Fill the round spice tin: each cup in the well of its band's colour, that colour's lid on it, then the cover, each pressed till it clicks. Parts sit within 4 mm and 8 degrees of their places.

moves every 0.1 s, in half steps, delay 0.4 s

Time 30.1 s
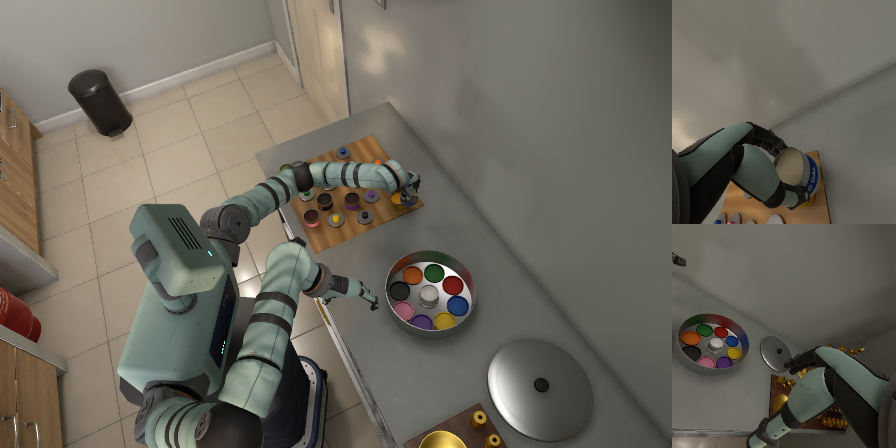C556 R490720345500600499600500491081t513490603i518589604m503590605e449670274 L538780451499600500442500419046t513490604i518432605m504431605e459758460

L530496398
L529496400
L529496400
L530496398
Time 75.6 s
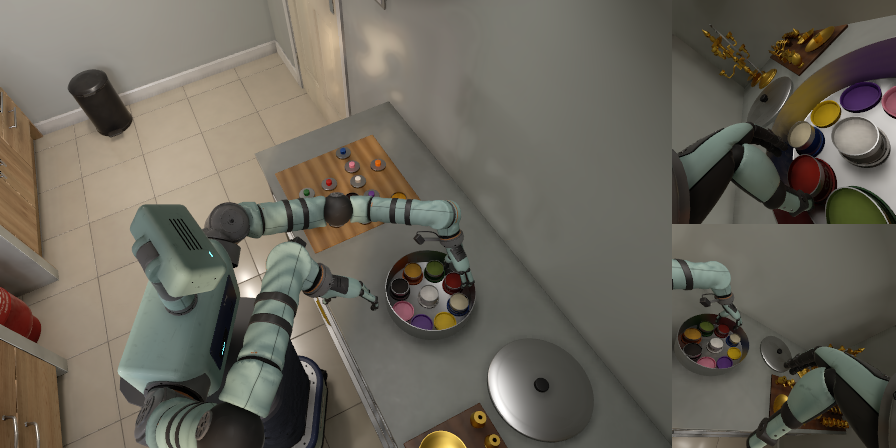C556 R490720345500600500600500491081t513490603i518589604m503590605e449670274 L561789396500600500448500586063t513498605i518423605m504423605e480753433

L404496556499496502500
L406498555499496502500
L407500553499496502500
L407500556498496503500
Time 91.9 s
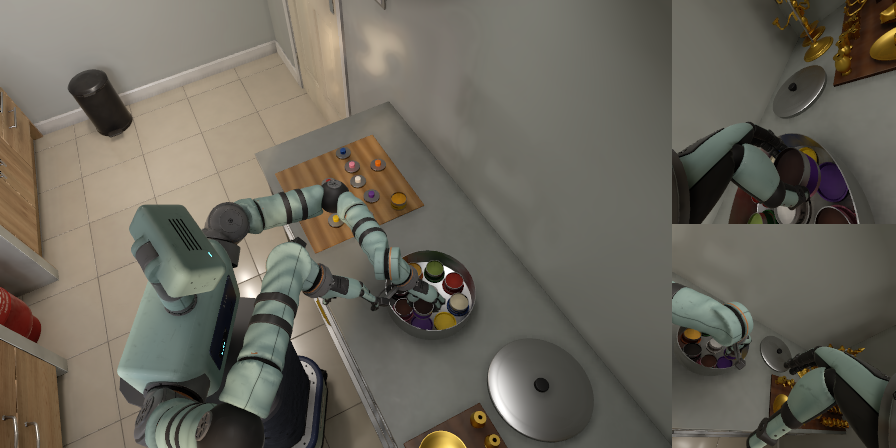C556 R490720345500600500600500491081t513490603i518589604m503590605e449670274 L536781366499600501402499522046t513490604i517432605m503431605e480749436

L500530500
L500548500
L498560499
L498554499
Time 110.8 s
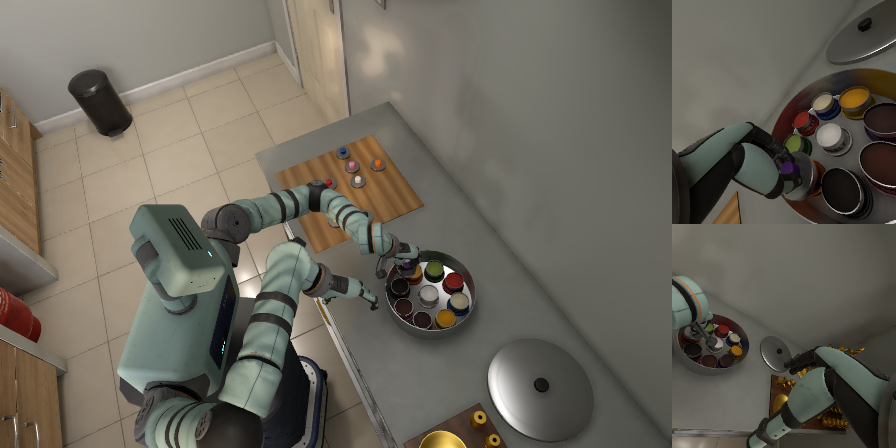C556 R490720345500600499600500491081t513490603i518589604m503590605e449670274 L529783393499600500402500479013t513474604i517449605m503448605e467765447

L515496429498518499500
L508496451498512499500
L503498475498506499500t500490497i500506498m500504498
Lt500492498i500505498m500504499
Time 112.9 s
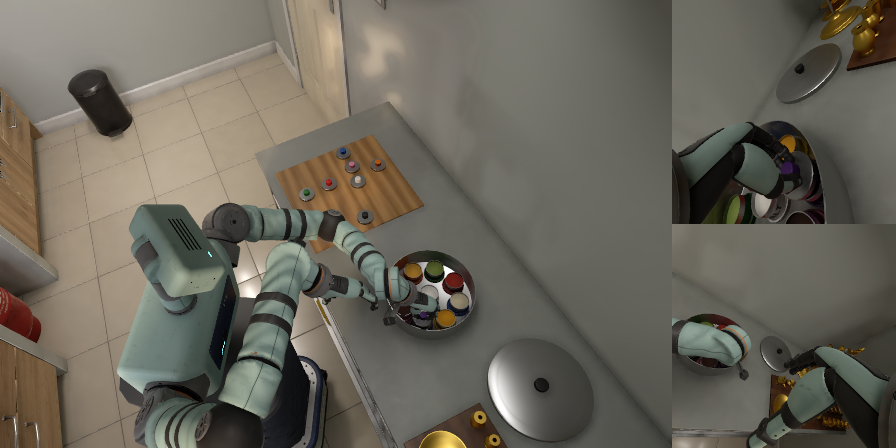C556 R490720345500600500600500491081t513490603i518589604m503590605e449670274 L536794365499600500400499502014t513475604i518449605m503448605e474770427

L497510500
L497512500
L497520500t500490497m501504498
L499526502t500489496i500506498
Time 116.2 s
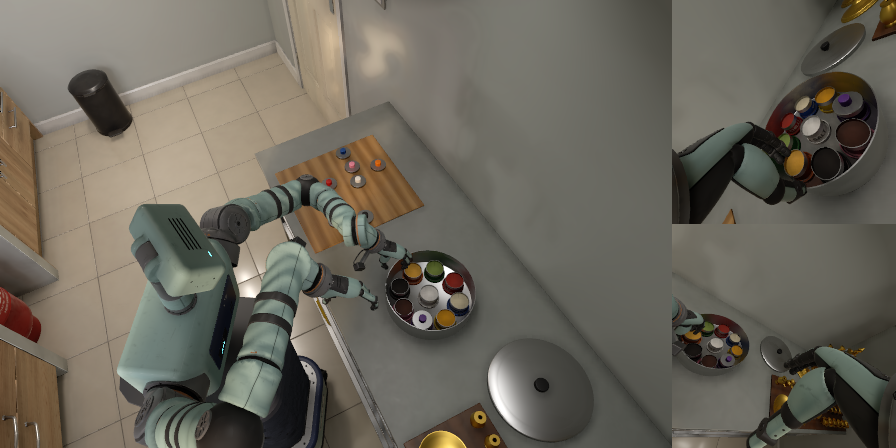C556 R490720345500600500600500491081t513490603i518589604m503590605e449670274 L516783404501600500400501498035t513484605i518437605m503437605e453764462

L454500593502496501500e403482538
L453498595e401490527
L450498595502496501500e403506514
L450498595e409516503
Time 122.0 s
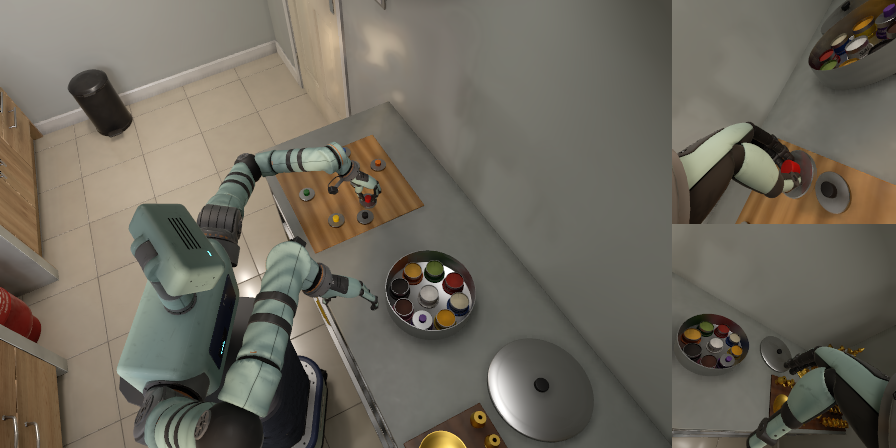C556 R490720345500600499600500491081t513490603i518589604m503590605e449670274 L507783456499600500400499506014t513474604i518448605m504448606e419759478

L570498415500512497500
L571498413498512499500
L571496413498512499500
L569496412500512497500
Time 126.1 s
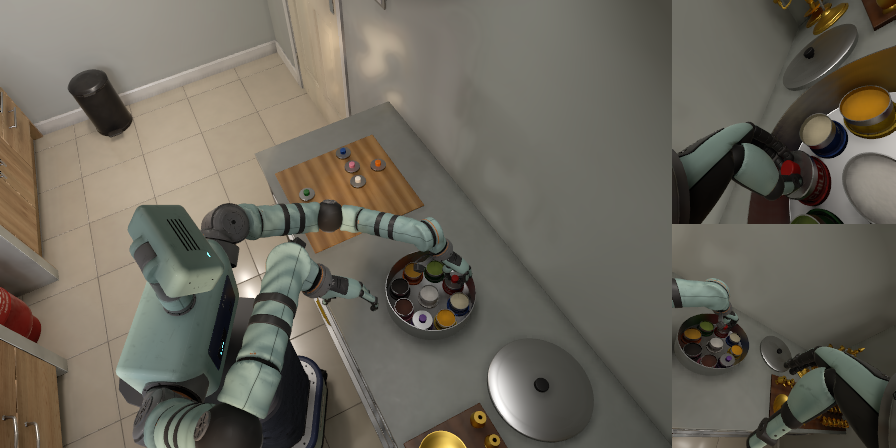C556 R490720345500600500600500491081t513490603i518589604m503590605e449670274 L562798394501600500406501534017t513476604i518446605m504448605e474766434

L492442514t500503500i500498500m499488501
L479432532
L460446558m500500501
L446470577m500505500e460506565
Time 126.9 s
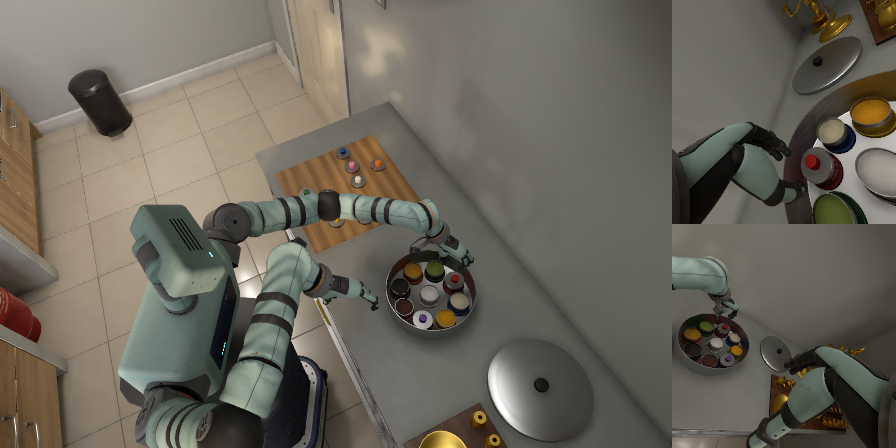C556 R490720345500600500600500491081t513490603i518589604m503590605e449670274 L556784404501600500406501534037t512484604i518437605m503432606e470762446

L442498586
L442498586
L442498589e433494545
L442498589e433494538
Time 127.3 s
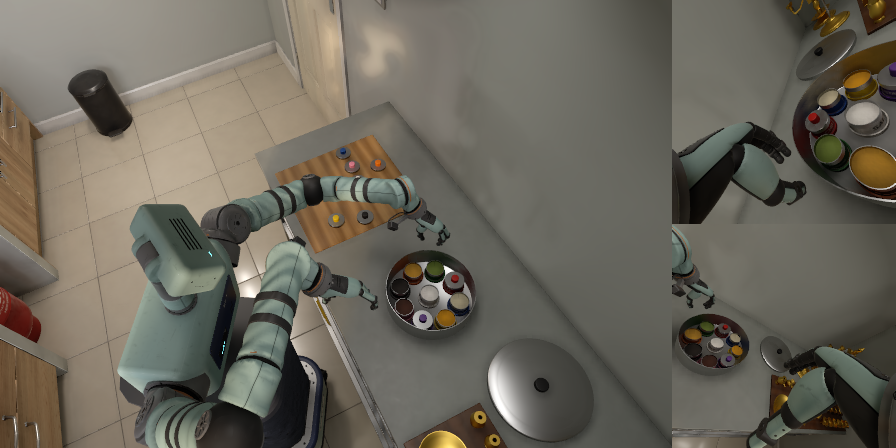C556 R490720345500600500600500491081t513490603i518589604m503590605e449670274 L543783424501600500406501533035t512484604i518437605m503437605e455762461

L444498588e434492533
L444498588502498501500e434490529
L442498586e438492524
L442500586499498502500e440496518
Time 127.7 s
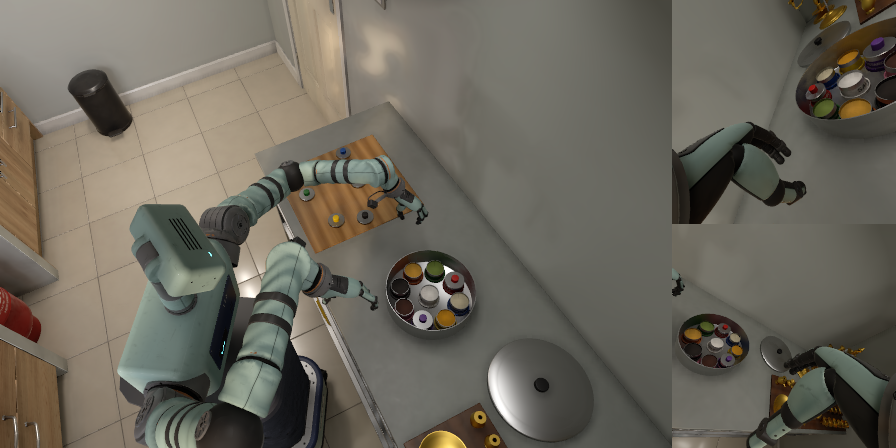C556 R490720345500600500600500491081t513490603i518589604m503590605e449670274 L531783444500600500405500532034t512484604i518437605m503437605e440760472

L442506589e445502512
L444510588502498501500e450506508
L445518586e456512503
L444524583
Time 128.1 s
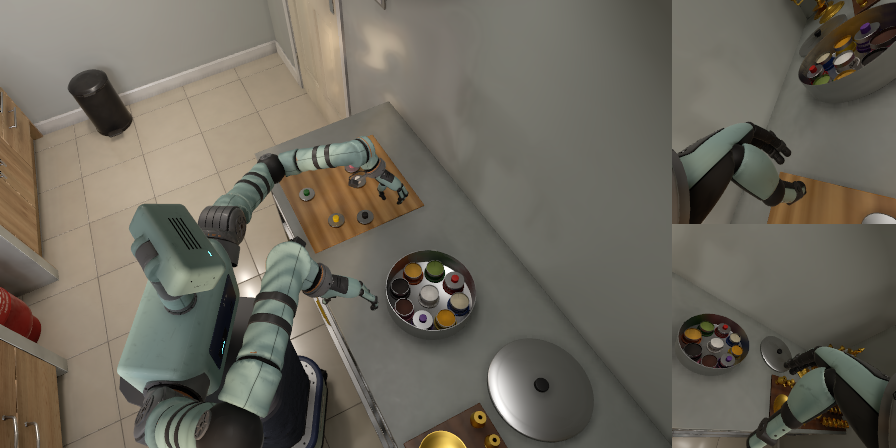C556 R490720345500600500600500491081t513490603i518589604m503590605e449670274 L517784465500600499405500531034t512484604i518437605m503437605e425759477

L445528582502498501500
L449530577
L460524558
L472516539
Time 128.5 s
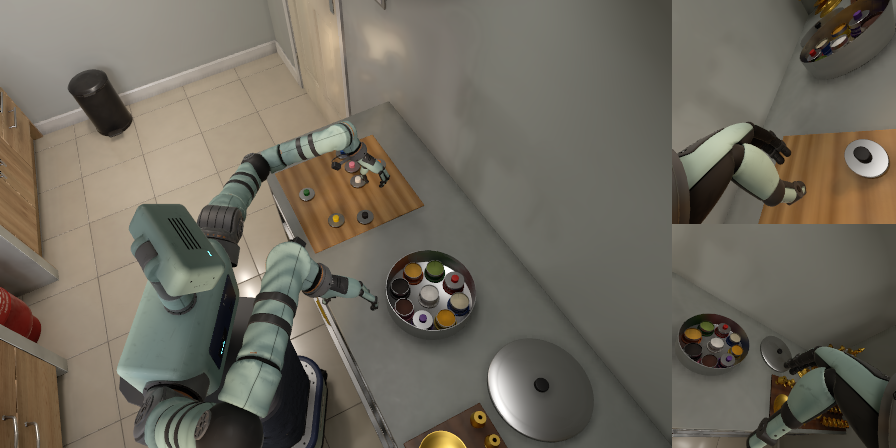C556 R490720345500600500600500491081t513490603i518589604m503590605e449670274 L506787482500600500405500531034t512484604i518437605m503437605e414761478

L485508521
hold
hold
hold
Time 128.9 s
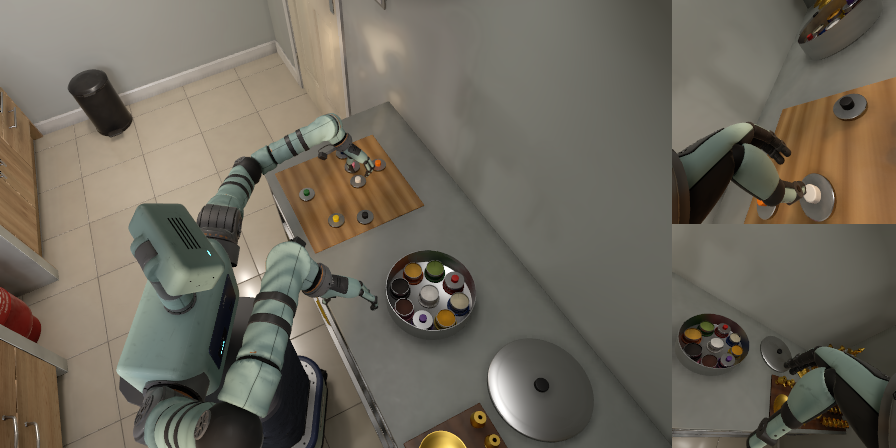C556 R490720345500600499600500491081t513490603i518589604m503590605e449670274 L496793497500600500405500530034t512484604i518437605m503437605e410763478

hold
hold
L498494496
hold
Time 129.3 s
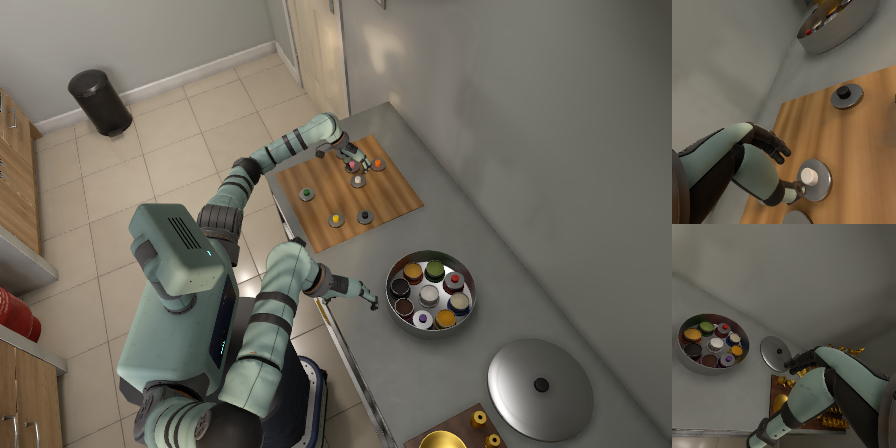C556 R490720345500600499600500491081t513490603i518589604m503590605e449670274 L495794499500600500405500530034t512484604i518437605m503437605e410763478

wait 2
L497516500
L497534500t500498500i500502500m500503500
L498540499t501498500i500501500m500501500
L498538499t501494500i500504500m500502500
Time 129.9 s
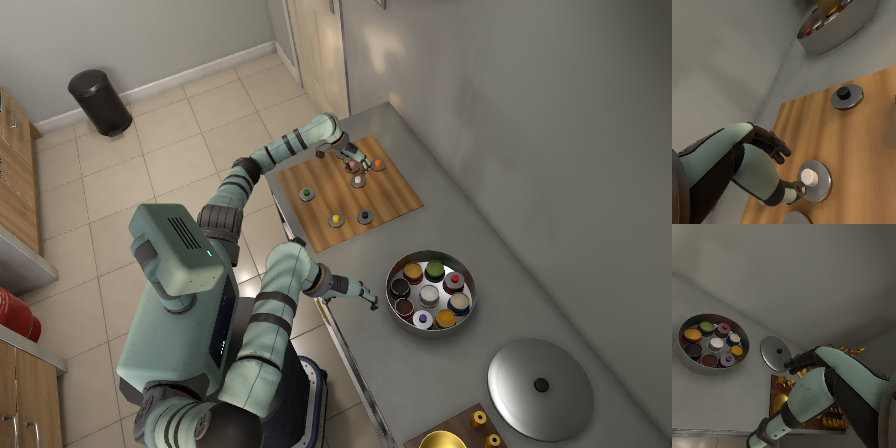C556 R490720345500600499600500491081t513490603i518589604m503590605e449670274 L495794499500600500405500530034t512484604i518437605m503437605e409763478

L497526498t500497500m500504500
L497512498t500497500i500504500m500505500
L497502498t500497500i500504500m500505500
Li500504500m500505500
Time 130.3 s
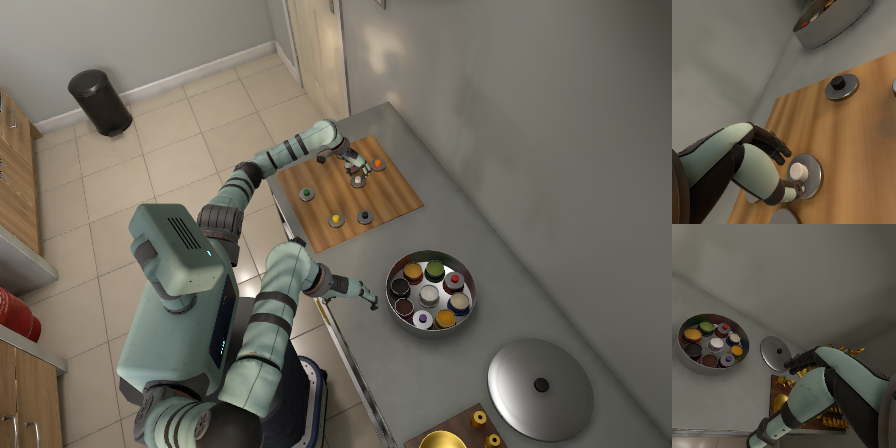C556 R490720345500600499600500491081t513490603i518589604m503590605e449670274 L495803499500600500405500530030t513482604i518439605m503439605e410767476

Lt500497500i500504500m500505500
Lt500497500i500504500m500505500
Lt500497500i500504500m500505500
Lt500501500i500504500m500503500
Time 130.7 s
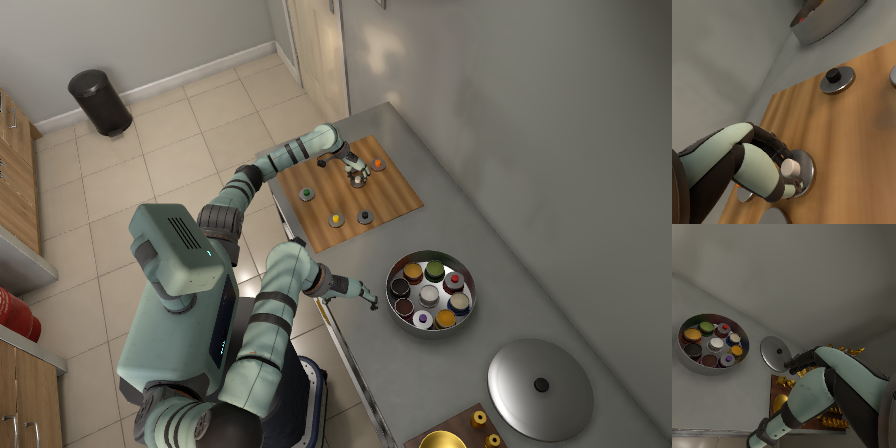C556 R490720345500600499600500491081t513490603i518589604m503590605e449670274 L495805499500600500405500530020t513478604i518444605m503446605e410768475

Li500501500m500501499
L498498499t500494499i499502499m500502499
Lt501488497i499504498m500503498
Lt501485496i499507498m501504499
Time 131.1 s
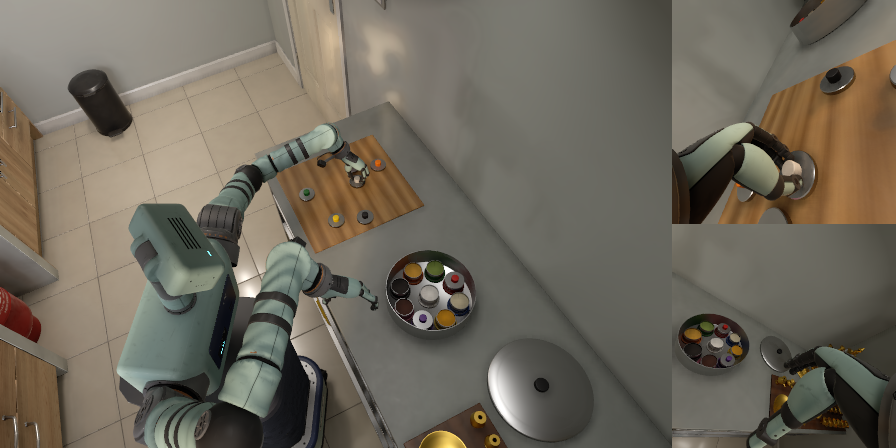C556 R490720345500600499600500491081t513490603i518589604m503590605e449670274 L495805499500600500405500530016t513477604i518448605m503449606e410768475

Li500507498m501504498
Li500508498
Lt500492498i500505498
Lm500504499
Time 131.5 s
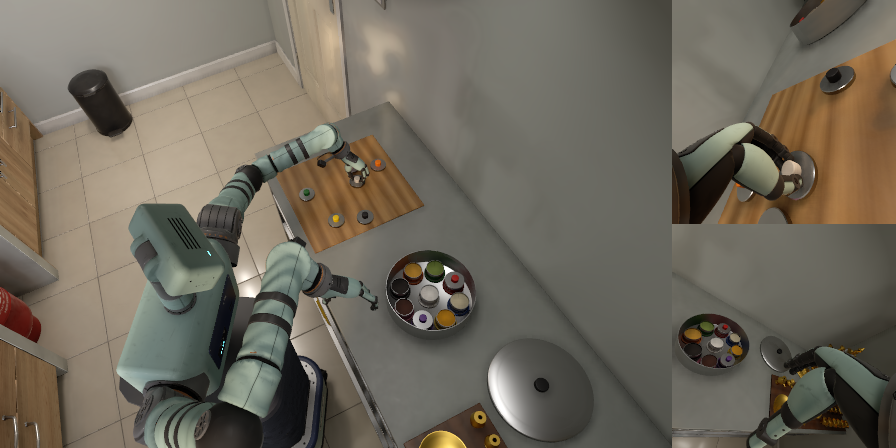C556 R490720345500600499600500491081t513490603i518589604m503590605e449670274 L495805499500600500405500530014t513475604i517448605m503450605e410768475

hold
L498492499
L498478499
L498458496
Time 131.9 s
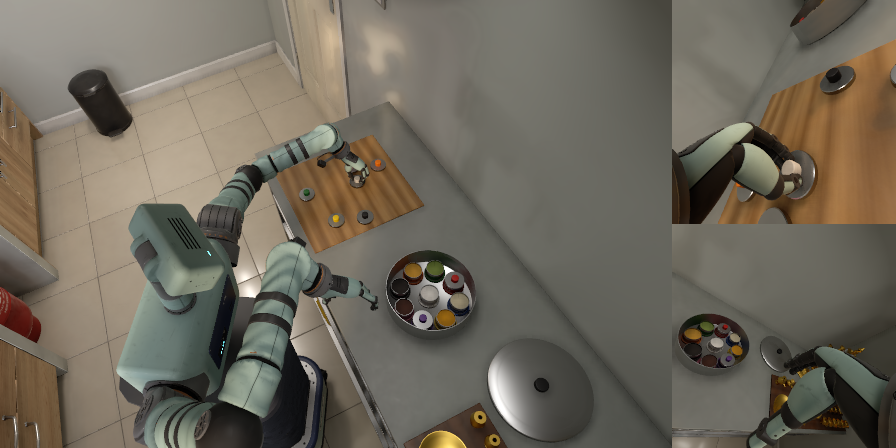C556 R490720345500600499600500491081t513490603i518589604m503590605e449670274 L495805499500600500405500530014t513476604i518448605m504449605e410768475

L501432488e501474513
L507414478
L517420453
L526438427498502499500t500490497
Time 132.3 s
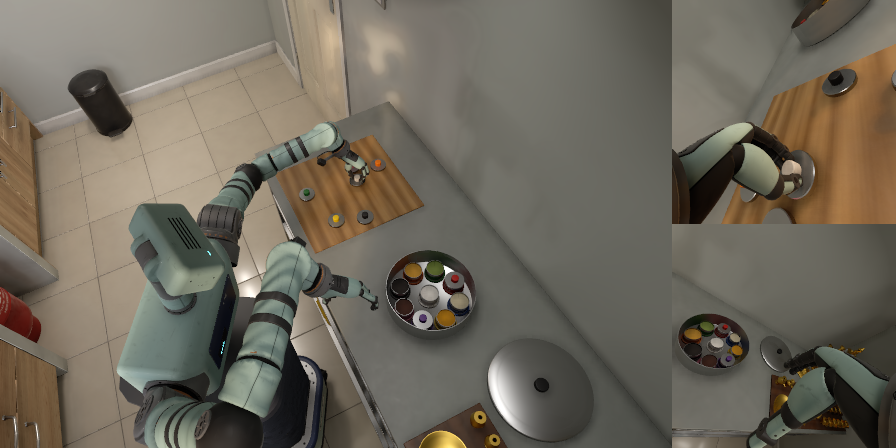C556 R490720345500600499600500491081t513490603i518589604m503590605e449670274 L495801499500600500405500530014t513476604i518448605m503450606e409766476

L532462412498504499500t500489497i500506498
L538482404t500487497i499507498m500505498
L537494401500504500500e535502496
L537496401
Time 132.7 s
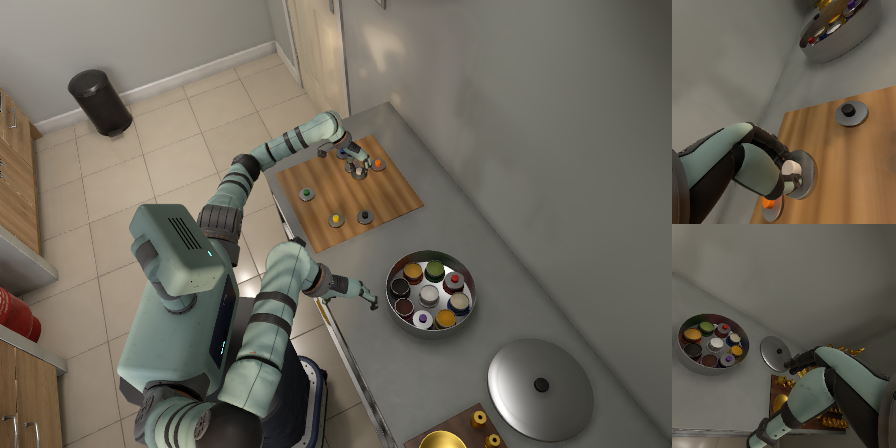C556 R490720345500600499600500491081t513490603i518589604m503590605e449670274 L500784487500600500405500531014t513475604i518448605m503449606e410759479

L539498399498504499500i500508498
L539498399
L539496399498504499500
L539496399e563510482
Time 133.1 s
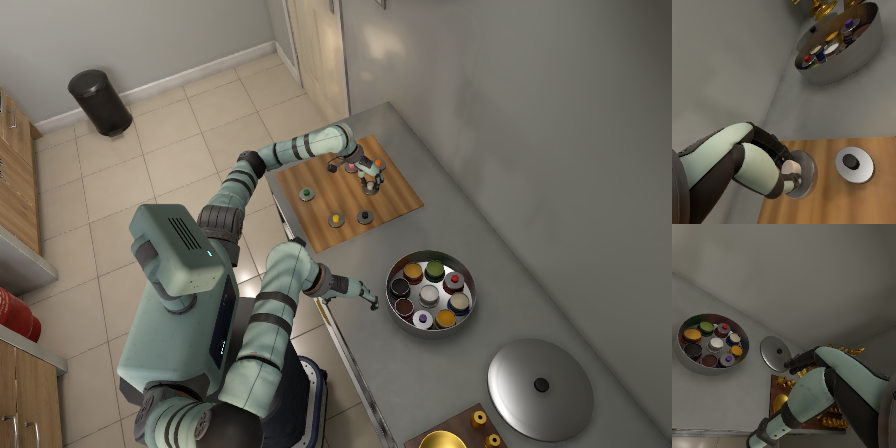C556 R490720345500600499600500491081t513490603i518589604m503590605e449670274 L508783468499600501405499533014t513475604i517448605m503449606e417757479

L540498398498504499500e569518473
L540498398e571516467
L539496399498504499500e573518461
L539496399
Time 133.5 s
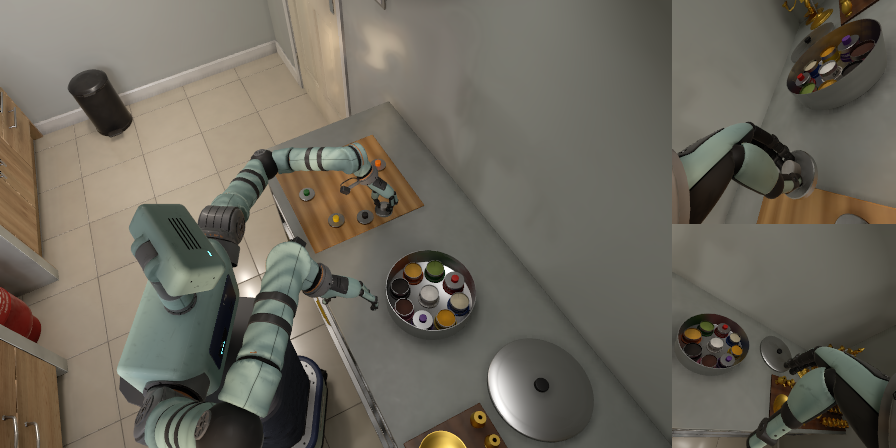C556 R490720345500600499600500491081t513490603i518589604m503590605e449670274 L517783446499600501406499535013t513475604i518448605m503449606e429757477

L540498398500504497500
L540496398
L539496399498504499500
L539496399
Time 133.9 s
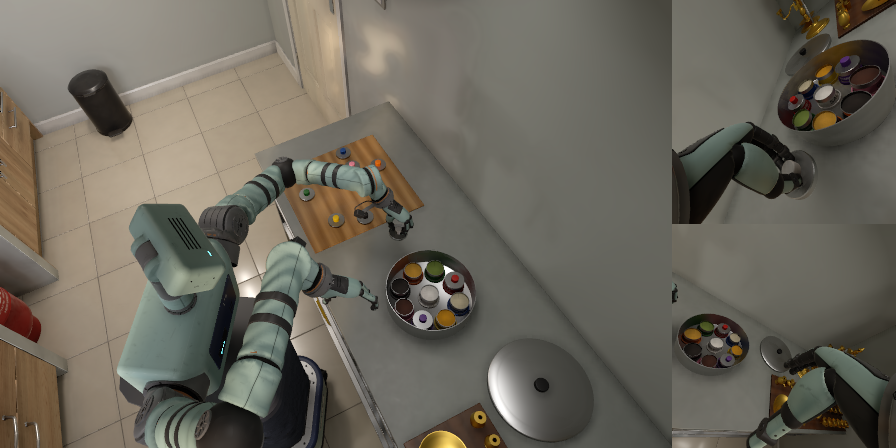C556 R490720345500600499600500491081t513490603i518589604m503590605e449670274 L528784422499600500407499537013t513475604i518448605m503449606e445760469

L537496401e563516424
L536496407501504498500
L527498426
L518498449
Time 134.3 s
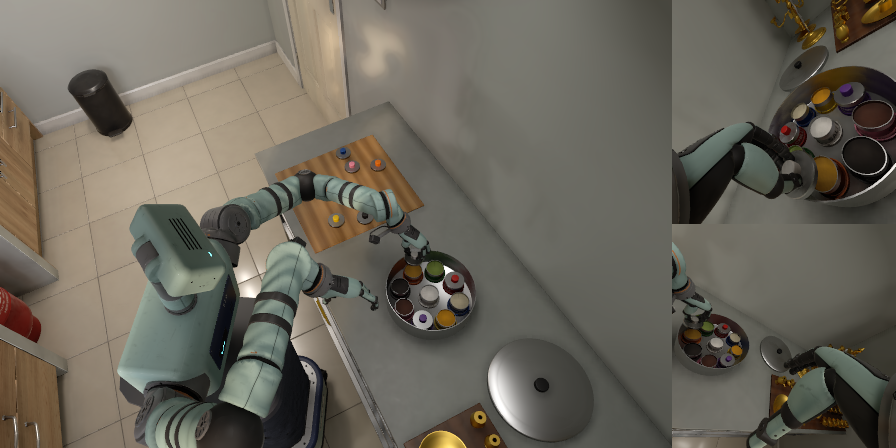C556 R490720345500600499600500491081t513490603i518589604m503590605e449670274 L537784400499600500408499539013t513475604i518448605m503449606e461762456

L507496473t501490497i499506498
Lt501492497i499505498m501504498
L497496498498502499500
hold
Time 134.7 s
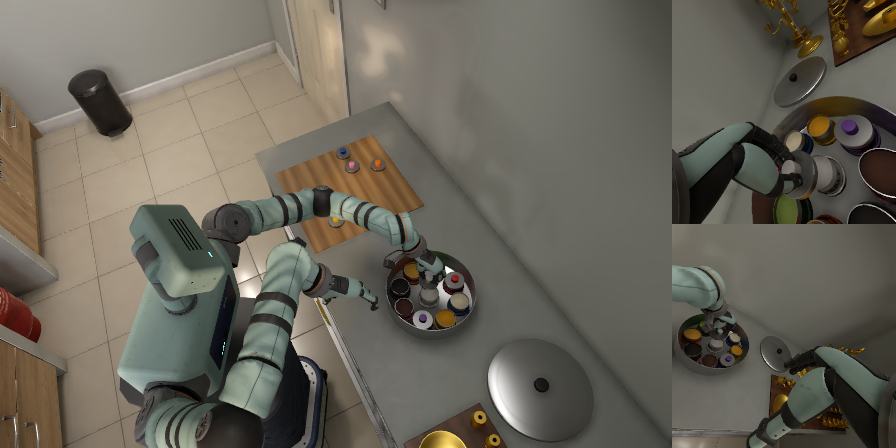C556 R490720345500600499600500491081t513490603i518589604m503590605e449670274 L543784387499600501409499541013t513475604i518448605m503449606e470764443

Lt500491498i500504499m500503499
L498500499
L498512499
L498526499
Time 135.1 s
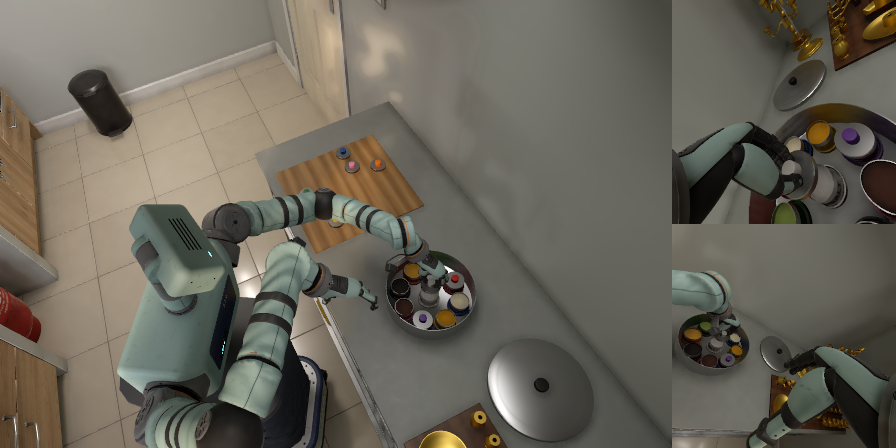C556 R490720345500600499600500491081t513490603i518589604m503590605e449670274 L543784386500600500409500541014t513476604i518448605m504450605e471764443

L498538499
L498544499
L497536500
L498522499
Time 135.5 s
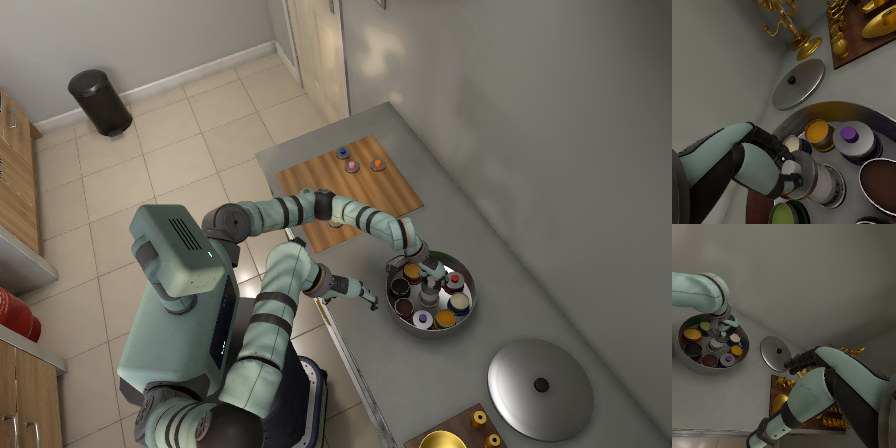C556 R490720345500600500600500491081t513490603i518589604m503590605e449670274 L543789386500600500409500541014t513475604i518448605m503449606e470765443

L498512499
L498508499
L497508498
L497510498
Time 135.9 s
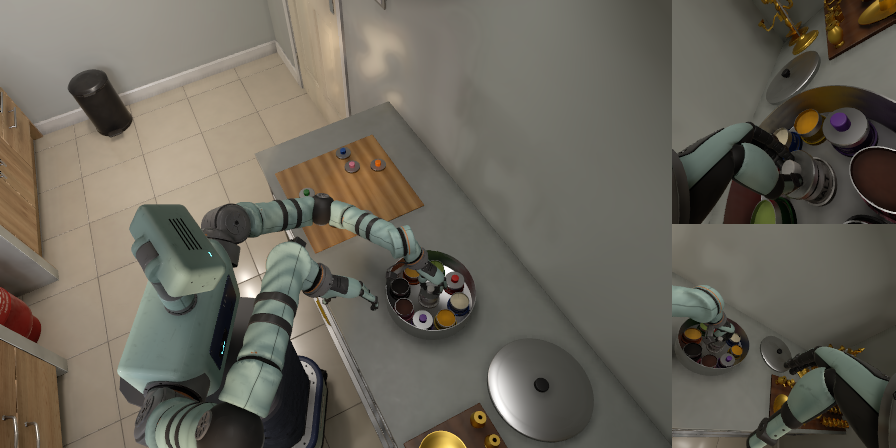C556 R490720345500600499600500491081t513490603i518589604m503590605e449670274 L543796386500600500409500541014t513475604i518448605m503449606e468769442

L498516499t500490497i499506498m500504498
L498524499t500489497i499507498
L498528499t501487496i499508497m501505498
L500534500
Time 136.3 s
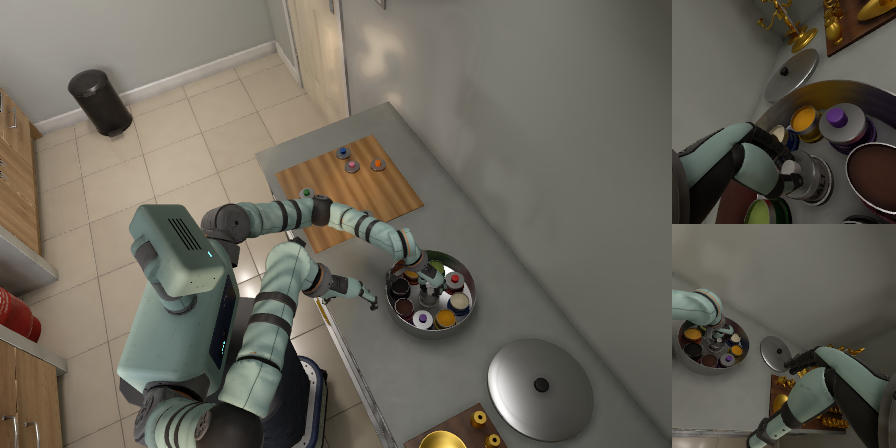C556 R490720345500600500600500491081t513490603i518589604m503590605e449670274 L543798386501600500409501541014t513475604i518448605m503449605e467770442

hold
L499534502i500507498
hold
hold
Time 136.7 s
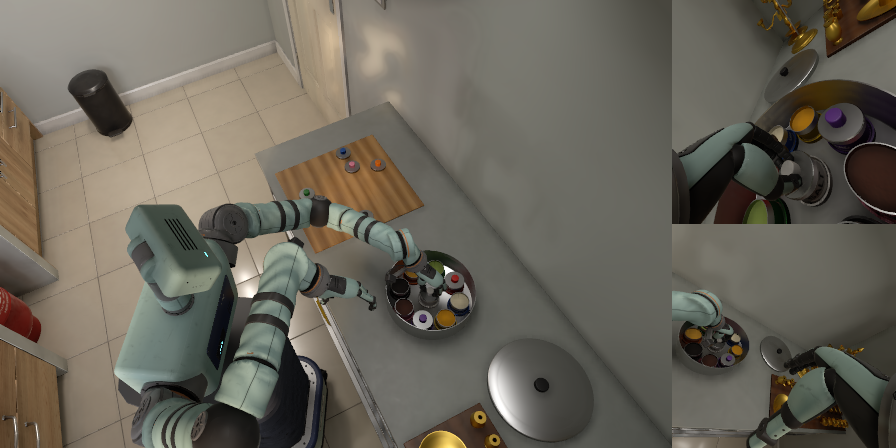C556 R489720345500600500600500491081t513490603i518589604m503590605e449670274 L543798386501600499409501541014t513476604i517448605m503450605e467771441

L497524500t501490498i500505499m500504499
L497516500t500497500i500502500m500501500
L500508500t500501500i500499500m500499500
L497504500t500501500i500498500m500498500
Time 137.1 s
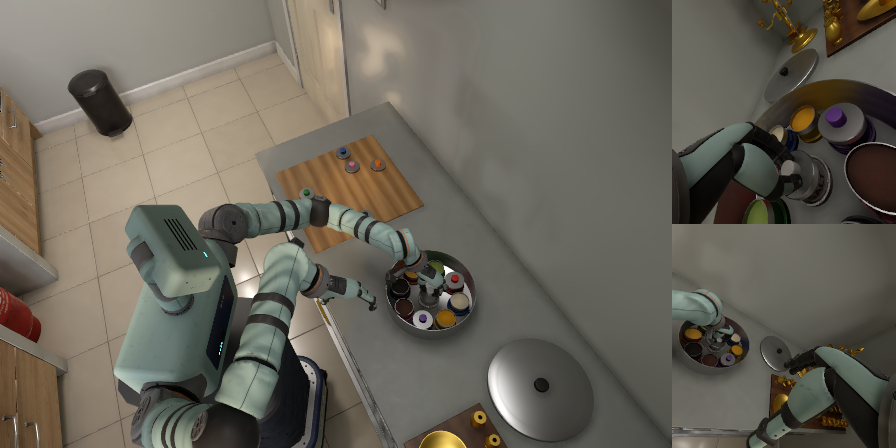C556 R489720345500600500600500491081t513490603i518589604m503590605e450670274 L543798386500600500409501541014t513476604i518448605m504450605e467771441

L497500500t500502500i500497500m500497500
L497498500t500503500i500496500m500497500
Lt500505500i500495500m500496500
L497494500t499505500i500495500
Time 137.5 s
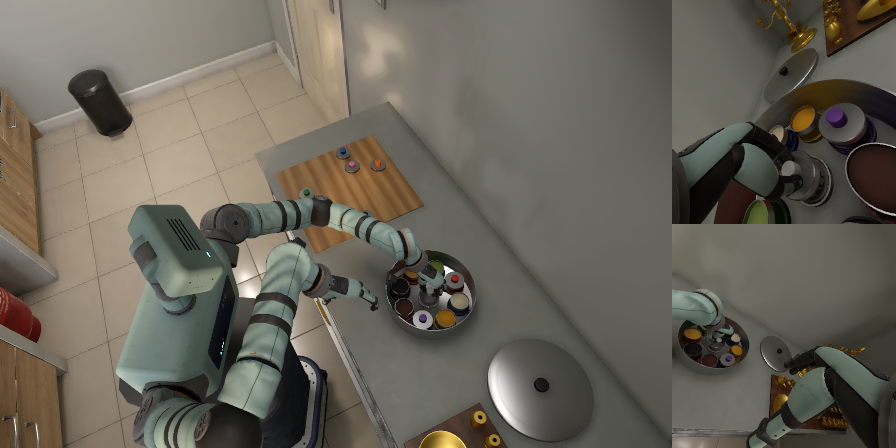C556 R490720345500600500600500491081t513490603i518589604m503590605e449670274 L543798386500600500409500541015t513477604i518448604m504449605e467770442

L496478499t499505500i500495500
L494460501t500504500m500494500
L489442512500498500500i500496501m500493501
L482434529t500501501
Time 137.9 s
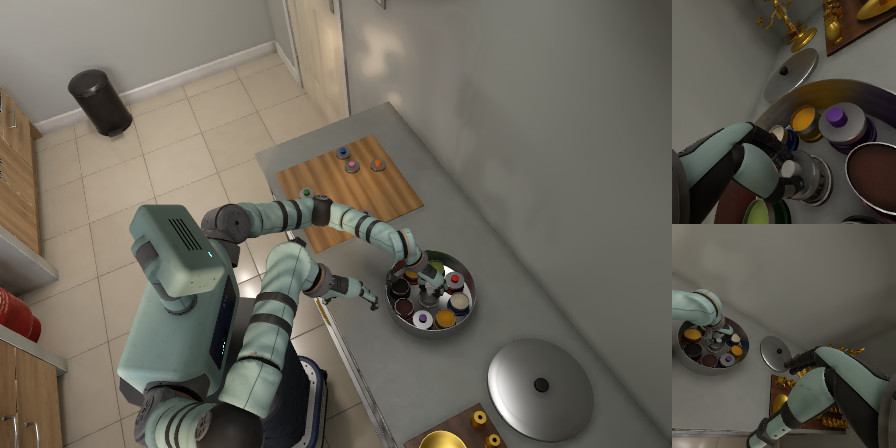C556 R490720345500600499600500491081t513490603i518589604m503590605e449670274 L544798386500600500409500541024t513480604i518443604m504445605e467770442

L467450555500498500500i500497501
L453472577500496500500e457490563
L446488587500496500500e442496566
L448496588502496501500
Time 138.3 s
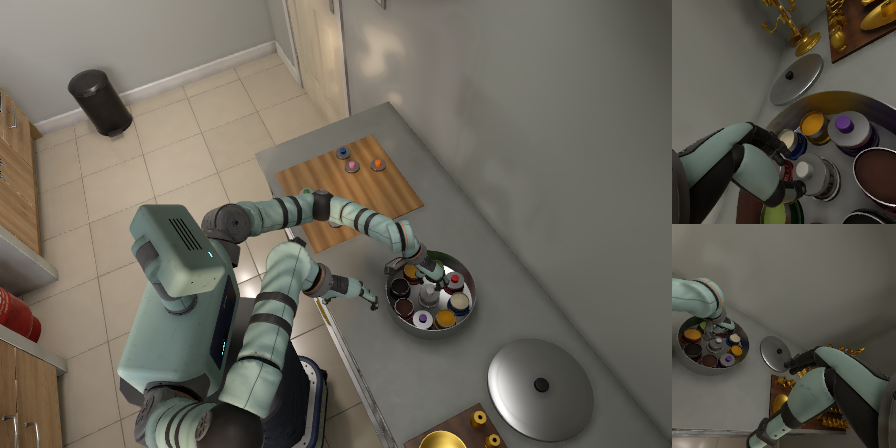C556 R490720345500600500600500491081t513490603i518589604m503590605e449670274 L541787389500600500409500541033t513484604i518439605m503438605e468765446

L448500588500496503500
L446500587499496502500
L446500587500496500500
L448502588502496501500e420486545
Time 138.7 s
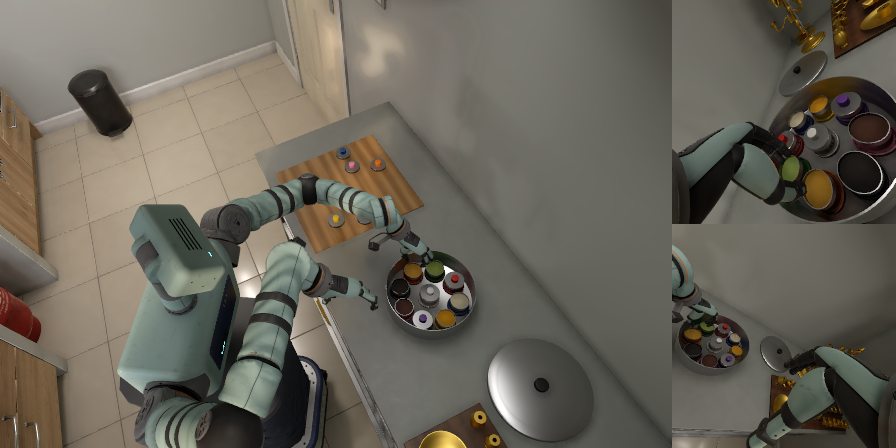C556 R490720345500600499600500491081t513490603i518589604m503590605e449670274 L531783408501600500407501538034t513484605i518437606m503438606e455762461

L448508588502496501500e420492535
L448514588502494501500e419494530
L448518586e419500523
L449524584502496501500e423510513
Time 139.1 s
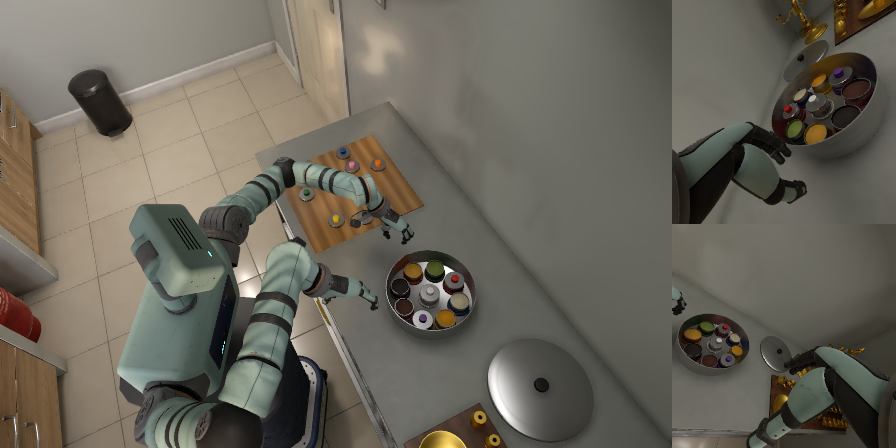C556 R490720345500600500600500491081t513490603i518589604m503590605e449670274 L519784427501600500406501535034t513484605i518437606m503438606e437758474

L452528583502496501500e426516506
L455530576500496500500e437520498
L464524560500496500500e454516496
L474518543502496501500e471512496
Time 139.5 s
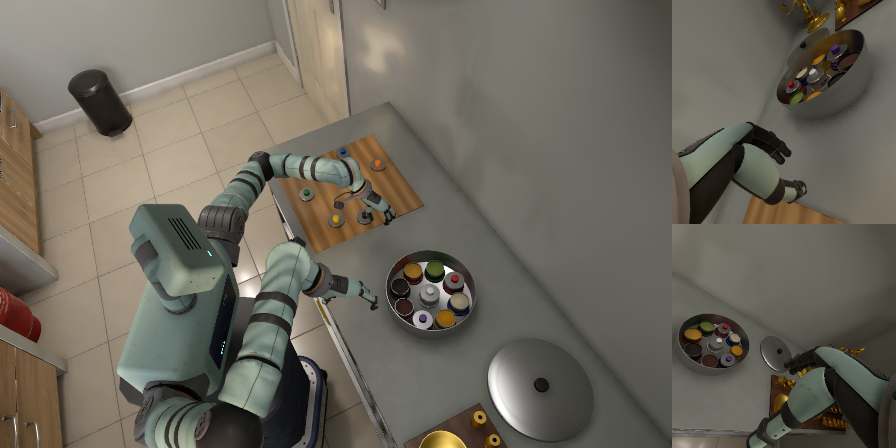C556 R490720345500600500600500491081t513490603i518589604m503590605e449670274 L508788446500600500405500532034t513484605i518437606m503438606e419759479

L486508519
L495500504
hold
hold
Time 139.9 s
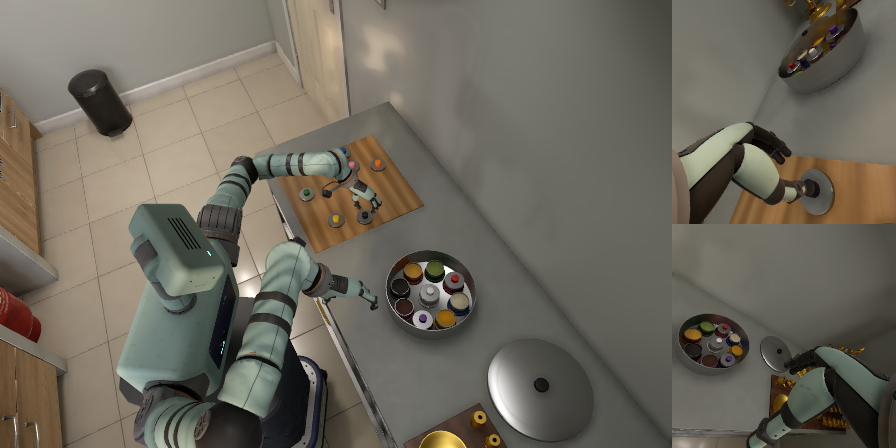C556 R490720345500600500600500491081t513490603i518589604m503590605e449670274 L500794460500600500405501530034t513484605i518437606m503438606e407762478

L496514499
L497532500t500497500i500503500m500503500
L498540499t500495499m500502499
L498540496t500498500m500503500
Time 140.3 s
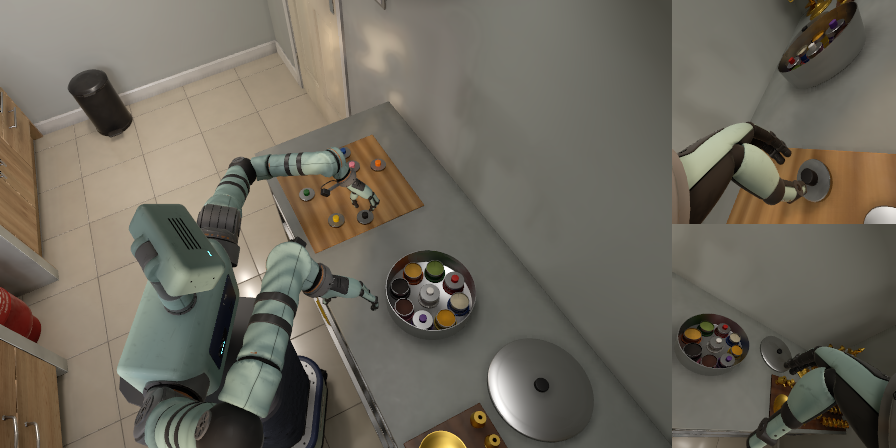C556 R490720345500600500600500491081t513490603i518589604m503590605e449670274 L500794461500600500404500529034t513484605i518437606m503438606e407762478

L498526499t500496500i500506500m500505500
L498512499i500506500
Lt500496500i500506500m500505500
L497498498t500496500i500506500m500505500
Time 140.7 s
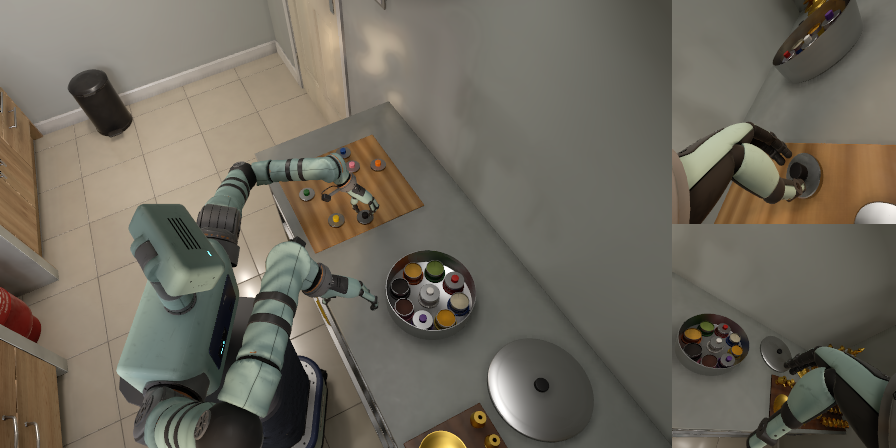C556 R490720345500600499600500491081t513490603i518589604m503590605e449670274 L500804461500600500404500529028t513481604i518440606m504440605e406767476

Lt500496500i500506500m500505500
Lt500501500i500506500m500505500
Li500501499m500505500
Lm500506500
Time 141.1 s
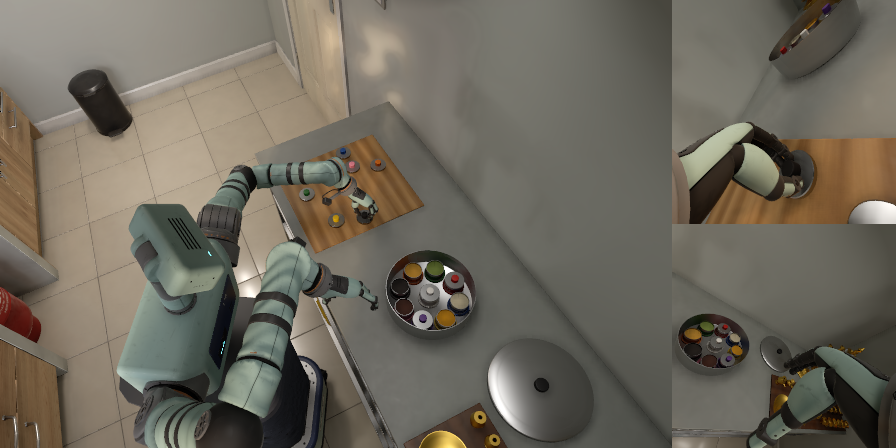C556 R490720345500600499600500491081t513490603i518589604m503590605e449670274 L500805461500600500404500529018t513477604i518447606m504446605e406769475

Lt500497499i500503499m500501499
Lt500490498i499507499m500501499
L498498499t501485496i499510497m500502498
Li499509497
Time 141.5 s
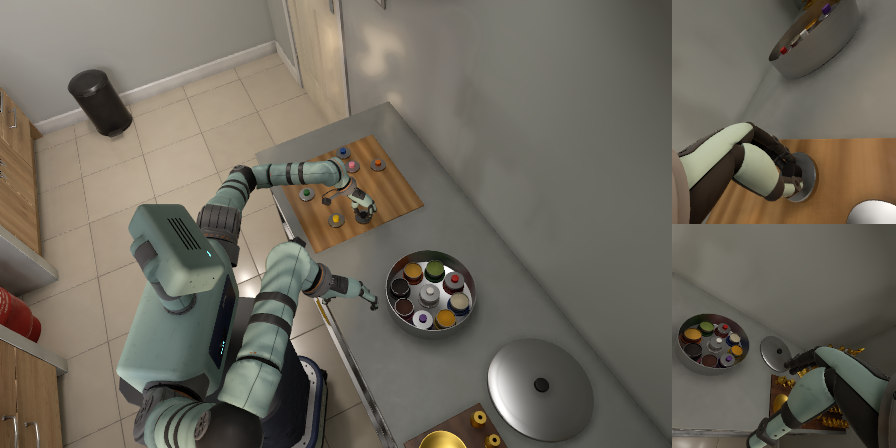C556 R490720345500600499600500491081t513490603i518589604m503590605e449670274 L500805461500600500404500529017t513480605i518450605m503451606e406769475

Lt501488497i500508497
Lt501489498i500507498
hold
hold
